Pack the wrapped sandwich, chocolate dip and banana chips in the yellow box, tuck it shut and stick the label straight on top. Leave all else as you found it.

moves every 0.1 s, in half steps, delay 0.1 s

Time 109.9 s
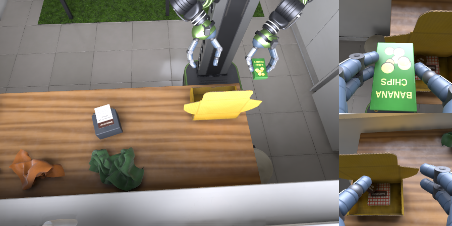C566 R528668377508568427401500489068t500457646i512542647m488542647e542668483 L590684382504579439400505499048t500533645i512469647m488466647e648669483

B486442501
B487445501
B488451500
B490459500
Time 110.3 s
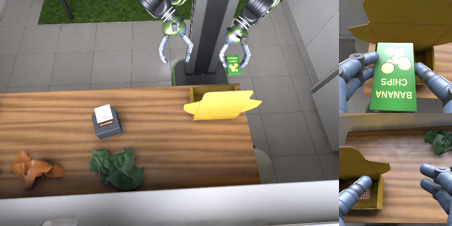C566 R502669382508568428401500489068t500457646i512542647m488542647e517668488 L564684387505579439400505499048t500533645i512469647m488466647e624669487

B492470500
B495482500
hold
hold
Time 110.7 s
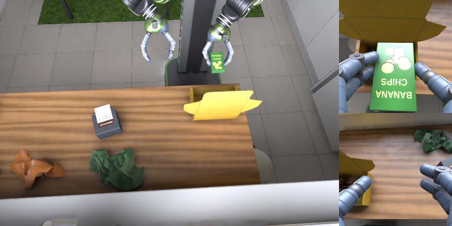C566 R490669384508568427401500489068t500457646i512542647m488542647e508668490 L552684389505579439400505499048t500533645i512469647m488466647e615669489

hold
hold
hold
hold
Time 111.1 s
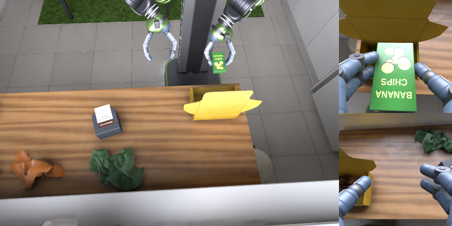C566 R493668383508569428401499489068t500457646i512542647m488542647e509668489 L554684389504579439400505499048t500533645i512469647m488466647e615669489

R495498503
hold
hold
hold
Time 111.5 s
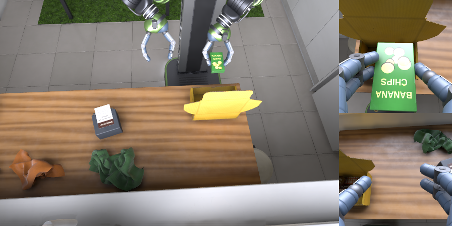C566 R491668384508568428401500489068t500457646i512542647m488542647e508668489 L553684389505579439400505499048t500533645i512469647m488466647e615669489

hold
hold
R510538490496494499500t500505500i500495500m500495500 L499540494
R523578476490486498500 L502582482
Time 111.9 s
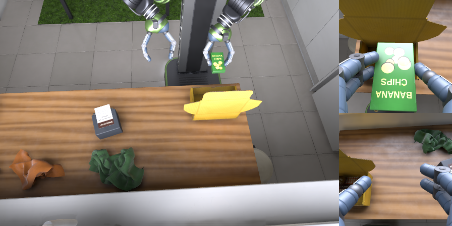C566 R492669383508568427401500489068t500457646i512542647m488542647e508668490 L553684389505579439400505499048t500533645i512469647m488466647e615669489

R533612466487480495500t500505500i500495500m500495500 L503620474
R540624465487478495500t500505500i500496500m500495500 L504632470
R544630474487476495500t500503499m500497499 L504638470
R547630487484476497500t500502500i500498500m500497500 L502636470
